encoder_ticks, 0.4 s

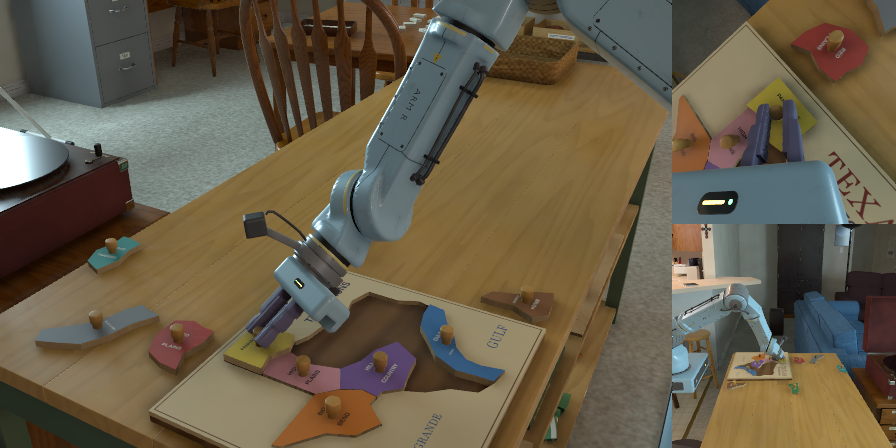R joints 19 56 32 111 106 23 0, 612 165 43, 40 67 -62, 86 -51 0, 14. Torso joints 516. Base. Camera 205 698 530, 44 -77 -47, -87 -49 0
2266,2682,2418,3314,3255,2313,2054,14,516,0,0,2048

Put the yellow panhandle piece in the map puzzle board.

2261,2690,2410,3310,3261,2320,2041,0,516,0,0,2048
